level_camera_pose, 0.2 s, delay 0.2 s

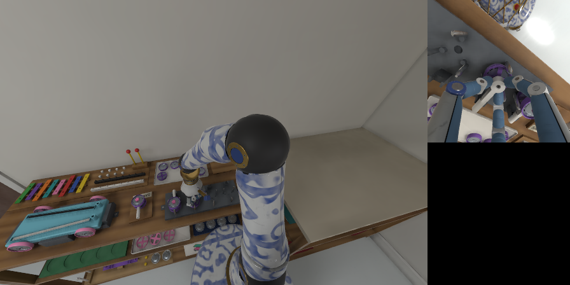R -97 640 329, -4 100 -2, -95 -4 -32, 19, tips 0 -19 146, 15 9 147, -14 7 147. Base. Camera 1484, 0 66 75, 100 0 0
R476660332496600498405496468019t500500500i500500500m500500500 B500500500

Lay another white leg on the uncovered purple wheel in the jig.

R476661332492600497406491467004t500508497i494495496m505496498
